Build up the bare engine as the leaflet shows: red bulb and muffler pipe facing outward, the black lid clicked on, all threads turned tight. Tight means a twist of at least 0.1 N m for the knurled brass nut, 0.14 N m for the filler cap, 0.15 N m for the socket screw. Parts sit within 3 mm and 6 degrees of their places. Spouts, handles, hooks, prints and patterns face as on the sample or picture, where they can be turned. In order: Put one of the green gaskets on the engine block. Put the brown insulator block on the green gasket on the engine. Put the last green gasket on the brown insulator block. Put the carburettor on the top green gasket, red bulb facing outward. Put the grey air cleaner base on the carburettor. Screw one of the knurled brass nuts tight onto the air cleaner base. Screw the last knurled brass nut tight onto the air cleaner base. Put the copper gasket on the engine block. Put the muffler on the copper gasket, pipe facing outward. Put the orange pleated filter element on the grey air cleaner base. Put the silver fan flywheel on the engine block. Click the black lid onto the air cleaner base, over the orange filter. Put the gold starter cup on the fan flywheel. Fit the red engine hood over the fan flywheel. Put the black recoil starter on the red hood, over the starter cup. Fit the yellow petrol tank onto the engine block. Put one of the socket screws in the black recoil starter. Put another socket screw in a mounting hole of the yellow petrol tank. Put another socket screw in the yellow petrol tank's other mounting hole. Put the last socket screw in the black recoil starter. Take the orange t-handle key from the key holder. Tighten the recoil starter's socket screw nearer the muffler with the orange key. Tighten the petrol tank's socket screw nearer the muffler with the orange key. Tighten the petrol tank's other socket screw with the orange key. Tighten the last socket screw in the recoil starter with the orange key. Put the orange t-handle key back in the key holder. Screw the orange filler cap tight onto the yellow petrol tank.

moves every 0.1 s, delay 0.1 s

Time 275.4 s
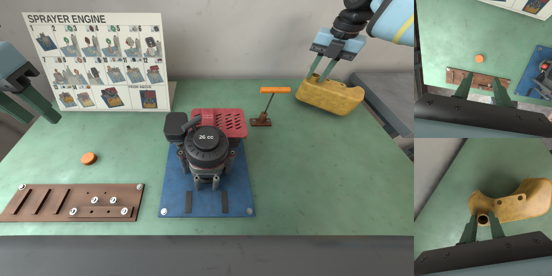C555 R588574362501600500583499445026e602523288 L420554301500600501600500500044e363522253 E500554

R502499456e540494468
R501499451
R502500448
R502499447
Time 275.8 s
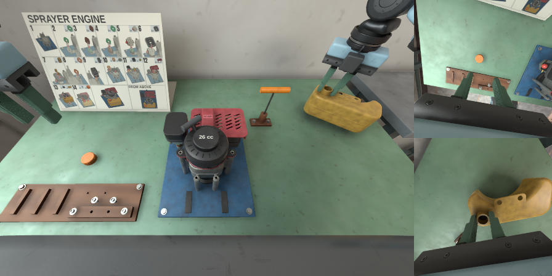C555 R589574342501600500583499445026e620520274 L420554301500600501600500500044e363522253 E500554

R502499446e530504462
R502499446e527504461
R502500446e523506463
R502500446e521510463
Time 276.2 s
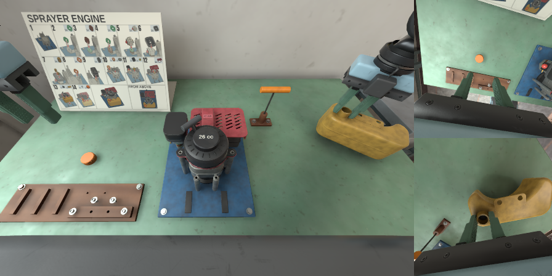C555 R590573319501600500583499445026e633522258 L420554301500600501600500500044e363522253 E500554

R503499446e520512460
R503499446e517515461
R502500446e514515461
R502500449e512517462
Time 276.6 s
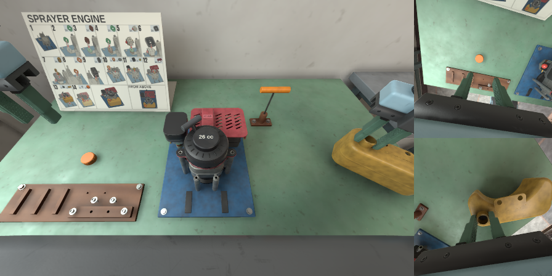C555 R591573296501600500583499445026e641527241 L420554301500600501600500500044e363522253 E500554

R502499461e507514472
R501499476e504509482
R500500490e502504492
R500500497
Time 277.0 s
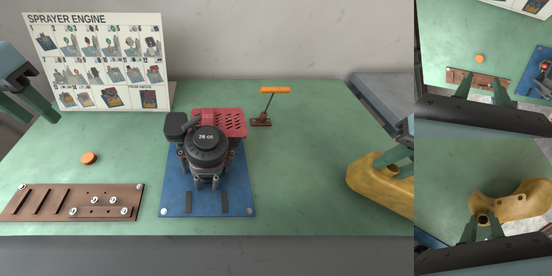C555 R591573281501600500583499445026e645533228 L420554301500600501600500500044e363522253 E500554

hold
hold
hold
B499502500
B498506500
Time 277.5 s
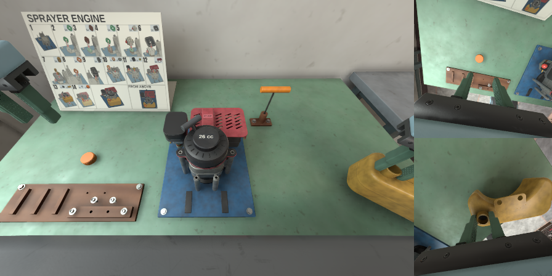C555 R591573281501600500583499445026e645533228 L420553300500600501600500500044e363522253 E500554

B497511500
R499499500 B496516500
B495520500
B493523500
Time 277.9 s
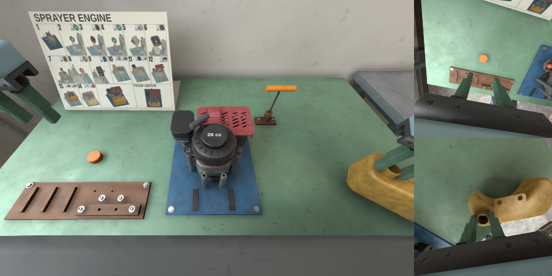C555 R592573281501600500583499445026e646533228 L420553300499600501600501500044e364522253 E500554

B492526500
B492529500
B491532500
B490534500
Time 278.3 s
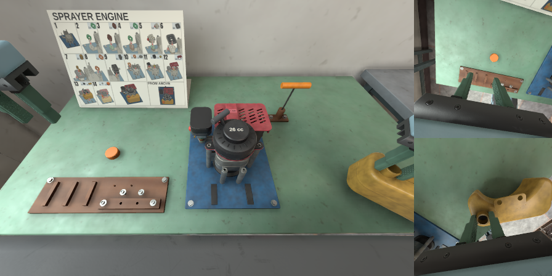C555 R592573281501600500583499445026e647533228 L420553300499600501600501500044e365522253 E500554

B490536500
B489537499
B489537499
B489537500
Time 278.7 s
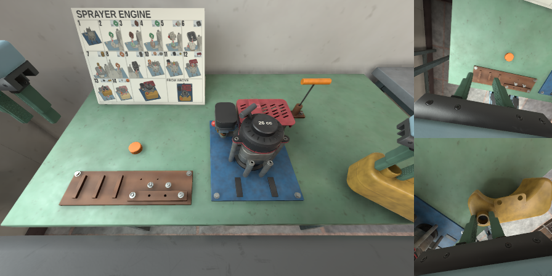C555 R592573281501600500583499445026e647533228 L420553300500600501600500500044e365522253 E500554

B490537500
B490536500
B490534500
B490532500
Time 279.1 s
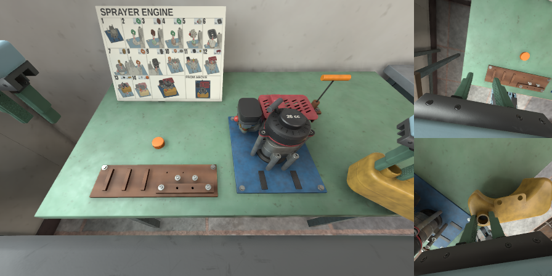C555 R592573281501600500583499445026e647533228 L420554300500600501600500500044e365522253 E500554

B491530500
B493527500
B494523500
B494520500
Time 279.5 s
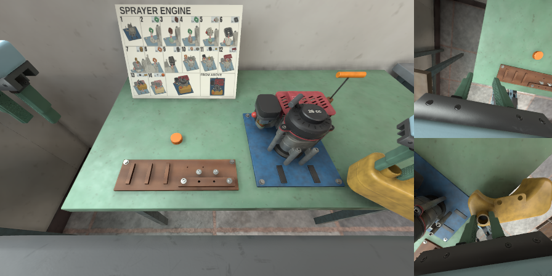C555 R592573281501600500583499445026e647533228 L420554301500600501600500500044e365522253 E500554

B495516500
B497511500
B498507500
hold
